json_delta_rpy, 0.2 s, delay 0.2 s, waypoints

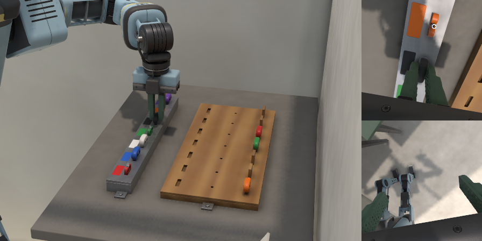R 331 -320 332, 0 0 -100, 0 -100 0, 110. L 284 477 51, 0 1 -100, 83 55 0, 12. Base. Camera 1327 -462 720, -64 63 -44, 70 72 1

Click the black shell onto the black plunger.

{"right": {"position": {"x": 0.0, "y": 0.1, "z": -0.1}}, "left": {"position": {"x": 0.1, "y": -0.1, "z": -0.5}, "rotation": {"roll": -0.3, "pitch": -0.1, "yaw": 0.2}, "grip": 0.24}}
